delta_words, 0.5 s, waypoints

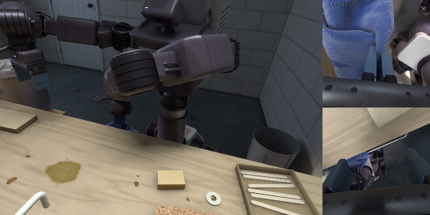R -401 272 587, 0 100 0, -84 0 54, 94. L -153 500 683, -9 95 -29, 28 31 91, 5. Camera 1376, 3 51 86, 100 -6 0

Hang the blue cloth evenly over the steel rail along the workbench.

R right 0 L left 3 down 72 near 11 tipnear 17 tipleft 5 close 5
